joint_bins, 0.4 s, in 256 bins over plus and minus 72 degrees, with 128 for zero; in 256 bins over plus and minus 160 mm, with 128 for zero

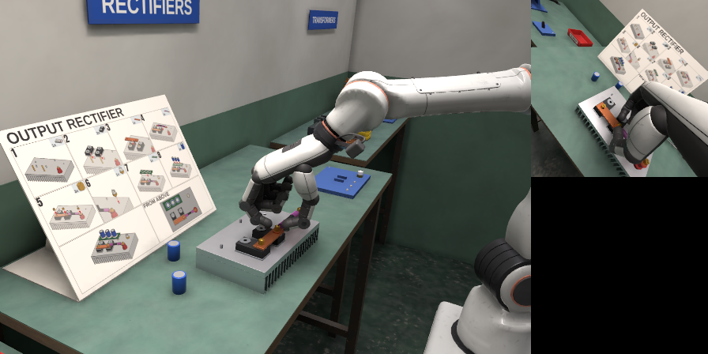R joints -31 -15 112 -22 54 -1, 485 253 74, 0 0 -100, 93 36 0, 5, tips 24 47 155, 25 86 157, 8 61 105, -14 57 94, -30 56 85. Torso joints 256. Base. Camera 155 950 476, 43 -83 -36, -88 -48 6

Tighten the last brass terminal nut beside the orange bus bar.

125 128 128 118 131 143 1 128 132 128 128 124 128 128 128 128 128 128 128 128 128 128 128 128 128 128
